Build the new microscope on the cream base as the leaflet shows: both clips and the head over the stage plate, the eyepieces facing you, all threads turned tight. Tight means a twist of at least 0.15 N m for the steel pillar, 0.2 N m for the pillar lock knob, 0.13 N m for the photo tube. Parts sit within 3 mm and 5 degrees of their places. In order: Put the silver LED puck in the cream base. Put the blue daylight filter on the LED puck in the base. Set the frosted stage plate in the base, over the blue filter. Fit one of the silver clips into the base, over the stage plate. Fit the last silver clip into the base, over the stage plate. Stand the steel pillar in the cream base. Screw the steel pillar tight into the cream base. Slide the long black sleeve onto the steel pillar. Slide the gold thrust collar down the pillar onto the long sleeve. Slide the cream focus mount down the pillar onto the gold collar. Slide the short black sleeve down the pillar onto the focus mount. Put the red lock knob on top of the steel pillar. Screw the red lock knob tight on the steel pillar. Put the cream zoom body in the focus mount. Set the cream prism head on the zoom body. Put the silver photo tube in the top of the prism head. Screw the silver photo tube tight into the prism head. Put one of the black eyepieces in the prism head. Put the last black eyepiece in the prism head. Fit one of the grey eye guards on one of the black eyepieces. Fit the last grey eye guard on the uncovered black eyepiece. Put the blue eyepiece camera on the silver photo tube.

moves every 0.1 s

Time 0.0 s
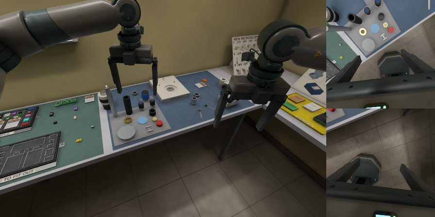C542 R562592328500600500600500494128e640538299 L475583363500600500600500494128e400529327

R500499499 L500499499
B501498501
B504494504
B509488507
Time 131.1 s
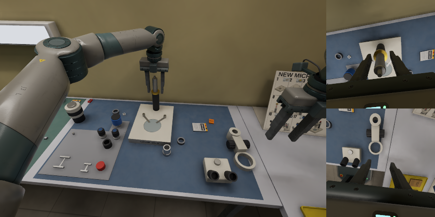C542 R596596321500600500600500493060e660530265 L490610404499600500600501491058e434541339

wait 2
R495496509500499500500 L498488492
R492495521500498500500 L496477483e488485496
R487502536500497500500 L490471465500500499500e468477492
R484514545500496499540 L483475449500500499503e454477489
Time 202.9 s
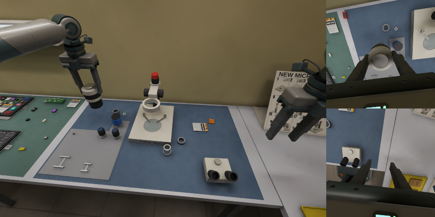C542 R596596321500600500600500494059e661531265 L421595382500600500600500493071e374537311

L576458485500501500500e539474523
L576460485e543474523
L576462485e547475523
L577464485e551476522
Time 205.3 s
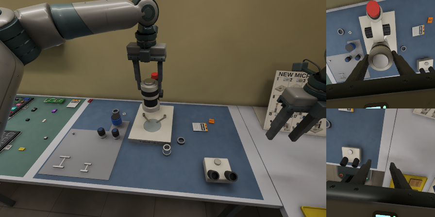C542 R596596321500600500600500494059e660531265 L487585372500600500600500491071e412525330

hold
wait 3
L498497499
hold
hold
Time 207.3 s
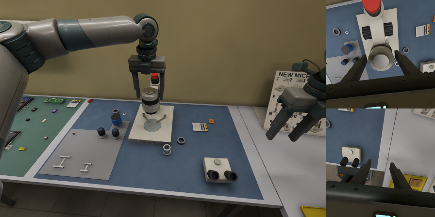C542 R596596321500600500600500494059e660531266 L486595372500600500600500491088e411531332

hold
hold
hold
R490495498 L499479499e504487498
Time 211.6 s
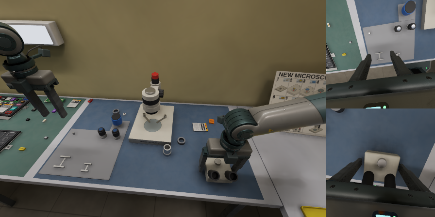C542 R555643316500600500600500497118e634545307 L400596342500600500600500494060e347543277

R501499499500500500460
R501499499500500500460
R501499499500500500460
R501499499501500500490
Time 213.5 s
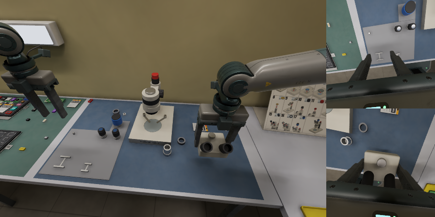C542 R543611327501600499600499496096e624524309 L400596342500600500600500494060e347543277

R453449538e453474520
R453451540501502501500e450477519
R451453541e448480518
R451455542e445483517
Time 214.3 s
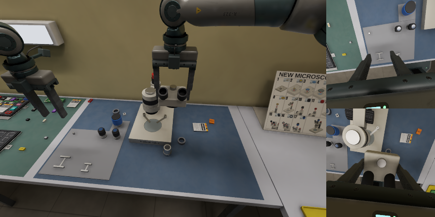C542 R507580355501600499600499493096e585510320 L400596342500600500600500494060e348543276

R448472544e427502511
R452481541e429508509
R465498530e447512507
R480511518e468514506
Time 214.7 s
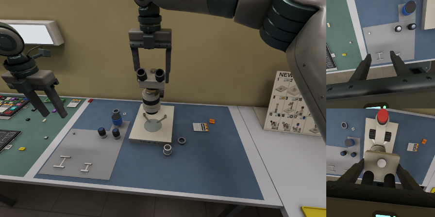C542 R490573369501600499600499492096e561512323 L400596342500600500600500494060e348543276

R493514507e487511504
hold
hold
R501498499500501500500
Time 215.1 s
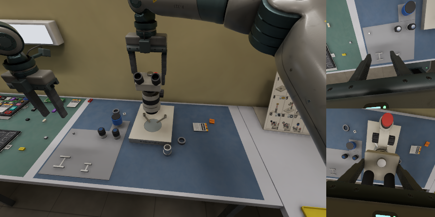C542 R487577371500600500600500492096e558514324 L401596342500600500600500494060e348543276

hold
hold
R502499499499500501500
R503501499497500501500
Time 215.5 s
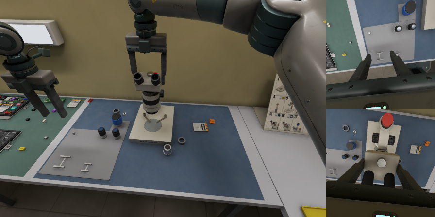C542 R487577372500600500600500491096e558514324 L400596342500600500600500494060e348543276

R503504499
R502506499
R501506498
R501505498
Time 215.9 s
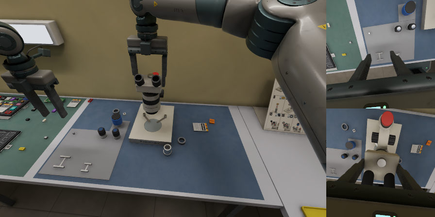C542 R488579372500600497600500491096e558516325 L400596342500600500600500494060e348543276

R501503498
hold
hold
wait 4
R502497498
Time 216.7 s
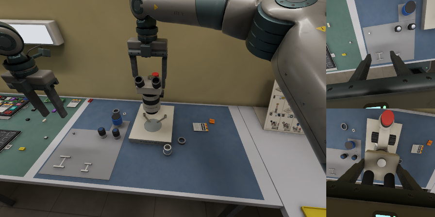C542 R488581372500600497600500491096e559517325 L400596342500600500600500494060e348543276

hold
hold
R501500498
R501503498
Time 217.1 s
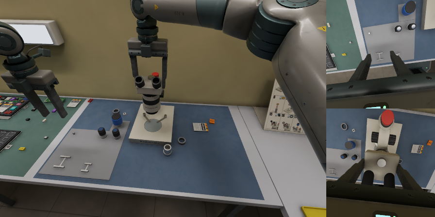C542 R488581372500600497600500491096e559517325 L400596342500600500600500494060e348543276

hold
R502502498500500500516
hold
hold
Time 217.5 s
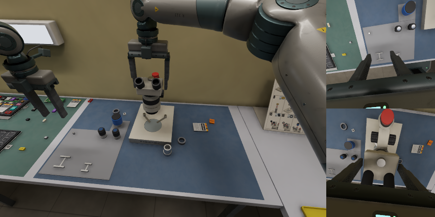C542 R488582371500600497600500491112e559517325 L400596342500600500600500494060e348543277

hold
R500500499
hold
hold
hold
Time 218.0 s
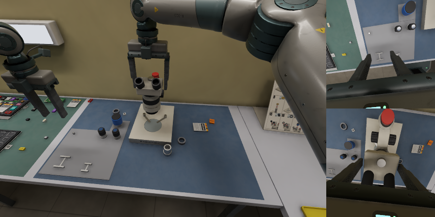C542 R488582372500600497600500491112e559517325 L400596342500600500600500494060e348543277

R501481499
R502461499
R503440497501498500500
R506432490501497500500
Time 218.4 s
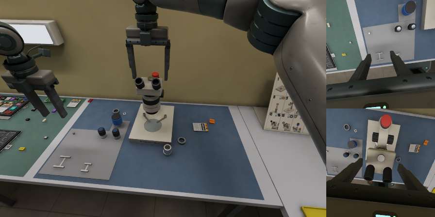C542 R488569371500600498600500492112e558513323 L400596342500600500600500494060e348543276

R513436476501495500500e508466484
R521451461500494500500e527467483
R527478448500492500500
R530504442500492500460
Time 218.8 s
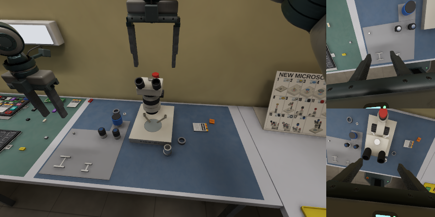C542 R495554358500600499600500500109e566501318 L401596342500600500600500494060e348543277

R529530444500491500460
R526548450500491500460
R520562459500491500500e537522505
R515570467500491500500e527527509
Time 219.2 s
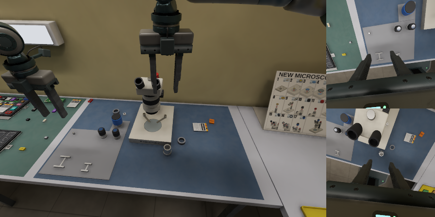C542 R504571343500600500599500511054e584504317 L400596342500600500600500494060e348543277

R511574476500492500500e518533513
R508576483499493500500e511538516
R505577490499495501500e505542517
R503577495e500543517
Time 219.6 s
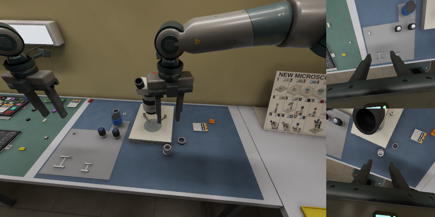C542 R506598337500600500598500519054e589515322 L400596342500600500600500494060e348543277

R501577498500498500500
R501576498
R501568498
R501557499
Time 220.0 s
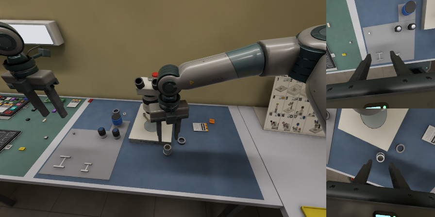C542 R506624337500600500598500520054e588531327 L400596342500600500600500494060e348543276

R501536499e496522506
hold
R500503499
hold
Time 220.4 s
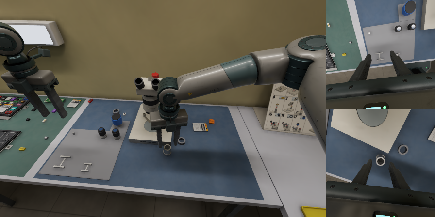C542 R506631337500600500598500520054e587536329 L400596342500600500600500494060e348543277

hold
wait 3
R501499500
hold
hold
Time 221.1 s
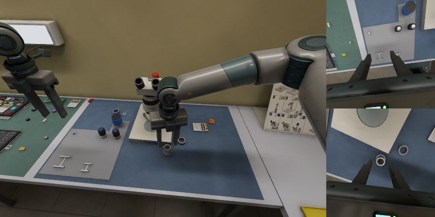C542 R506631337500600500598500520054e587536329 L400596342500600500600500494060e348543277

hold
R501512499
R501524499
R500532499
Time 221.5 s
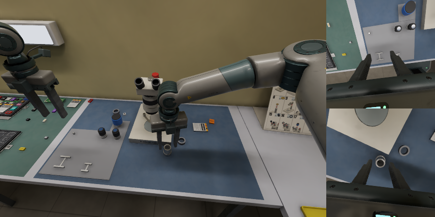C542 R506636337500600500598500520054e586539329 L400596342500600500600500494060e348543277

R500530500
R501520499
hold
hold
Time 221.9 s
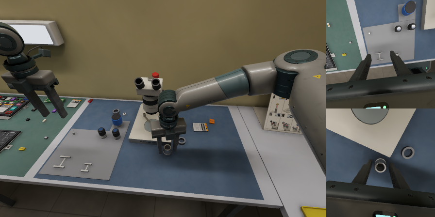C542 R506643337500600500598500520054e585545330 L400596342500600500600500494060e348543276

hold
R500499499500500501460
R500499500500500501460
R501499499500500500460
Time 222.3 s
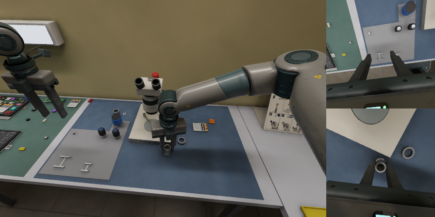C542 R506643337500600500598500520031e586545330 L400596342500600500600500494060e348543277

R501499499500500500469
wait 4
R501480500 L511486497502500500500
R503460501e505473495 L524473495505500500500
R509439508501497500500 L542462492510501500500
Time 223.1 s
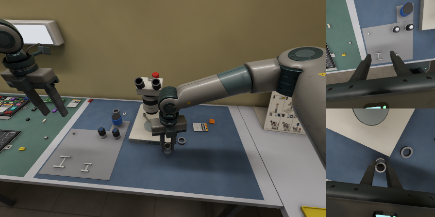C542 R506637338500600500598500520031e587541329 L403592342500600503600500494060e349542277

R518431515500494500500 L555459490513501499540
R524428524500492500500 L564460490516501499540e515475519
R527428530500491500500 L568462491517500498540e520471523
R526430533500489500500 L570464492518500498522e525468527
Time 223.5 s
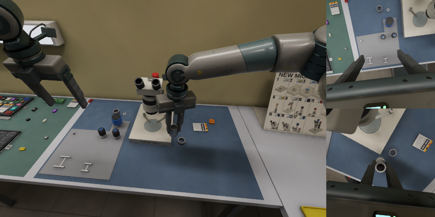C542 R513613346499600500596501528031e594528325 L424579339500598521600501493105e353534284

R524430535500488500500 L571466493518501497500e530466530
R520429537500488499500 L573469495519501497500e537463534
R515429539501488499500 L574472497519501497500e545461537
R505430540501487499500 L576475501519501497500e554461540
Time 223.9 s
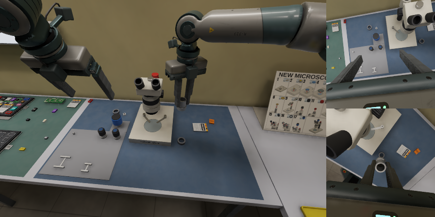C542 R520588359500600499591501542031e596518321 L448568339502591542600501493118e365520295

R495432541501487500500 L576479504519501497500e563463541
R476437538501488500500 L576487511518501497500e569469542
R459447534501489500500 L573497519517501498500e571480543
R440463525501489499500 L561513531515501498500e561499540
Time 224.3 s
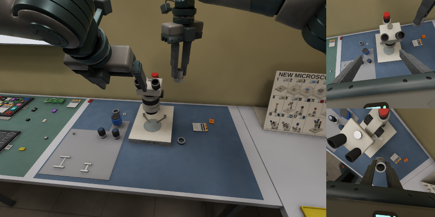C542 R513566372499600499584501555031e580511322 L474563343504579561600501493118e388508310

R431481517501490499500 L545528541513501498500e545519537
R435500507501492500500 L527539546509501498500e524534530
R448511502502495500500 L513542544e509539523
R470512499 L506538538e500536516
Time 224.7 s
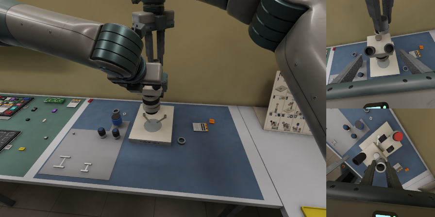C542 R492563376500600499577500563031e556511323 L487574358505571570600500492118e401515322

R488506498501499500500 L503530530
L501518518
L500509508
hold
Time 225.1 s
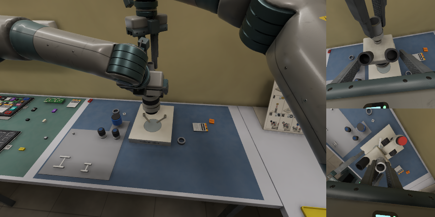C542 R488564376500600500577500564031e553512323 L487582366506571570600500492118e400522324

hold
hold
hold
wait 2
R501500498
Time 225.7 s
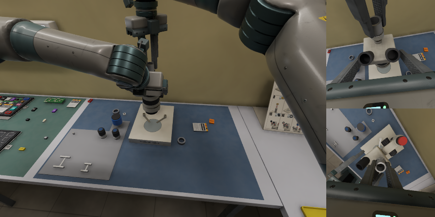C542 R488564376500600500577500564031e553512323 L487583366506571570600500492118e400523325

hold
hold
hold
R501503498 L501498499
R501508498
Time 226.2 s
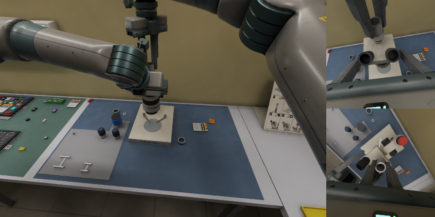C542 R488565376500600500577500564031e553513323 L487583366506571570600500492118e400523325

R501511498
R501511499500500501500 L501498498
R501508499
R501506499
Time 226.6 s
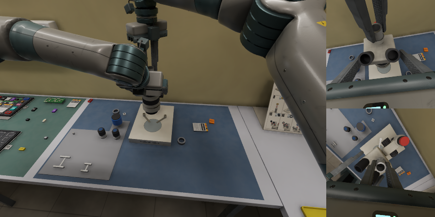C542 R488569376500600500577500564031e555515324 L487582366506571571600500492118e400523324

hold
hold
hold
L501499499500500500472
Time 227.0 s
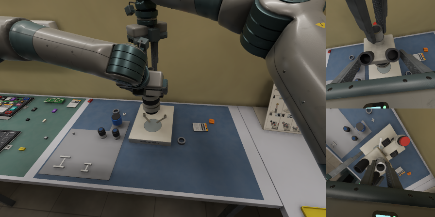C542 R488570376500600500577500564031e555515324 L487582366506571571600500492118e400523324

hold
hold
L501499499
hold
L501499499500500500493
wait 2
R501499498500524500500
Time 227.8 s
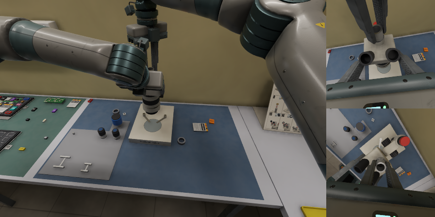C542 R488570376500600500577500564031e555515324 L487582366506571570600500492096e400523324

R501499498500549500500
R501499498500567500500
R501499499500571500500e495491496
R501499499500572500500
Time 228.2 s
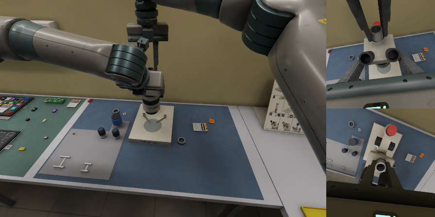C542 R488570376500600500600500502031e554513323 L487582366506571570600500492096e400523324

R501499499500573500500
R501499499500573500500
R501499499500573500500e493491494
R501499499500572500500
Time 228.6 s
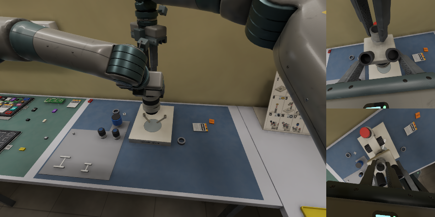C542 R488570376500600500565500424031e553509321 L487582366506571570600500492096e400523325

R501499499500572500500
R502499499500573500500e492490494
R502499499500573500500
R502499499500573500500
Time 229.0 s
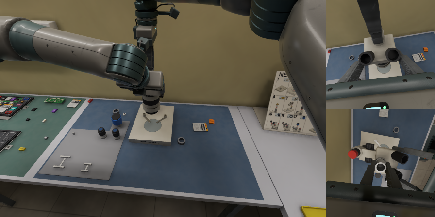C542 R488570376500600500483500401031e551504319 L487582366506571570600500492096e400523325

R502499499500573500500
R502499499500573500500e489490492
R502499499500573500500
R502499499500572500500
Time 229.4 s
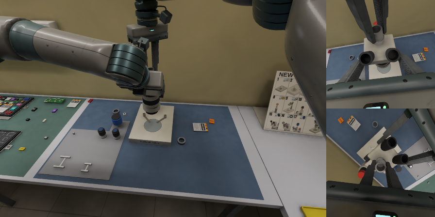C542 R488570376500600500413500451031e549500316 L487582366506571570600500492096e400523325

R502499498500572500500
R502499498500572500500e486491491
R502499498500573500500
R502499498500573500500
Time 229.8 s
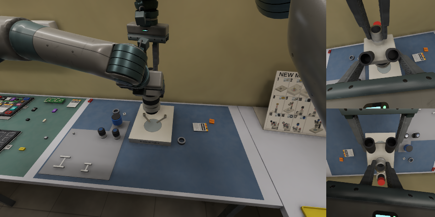C542 R488570376500600500407500536031e545495312 L487582366506571570600500492096e400522325

R502499498499573500500
R502499498499573500500e480493491
R501499498500573500500
R501499498500572499500
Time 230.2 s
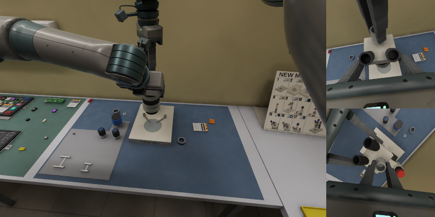C542 R488570376499600500469500595031e539492308 L487582366506571570600500492096e400523325

R501499498499568499500
R501499498499548500500
hold
hold
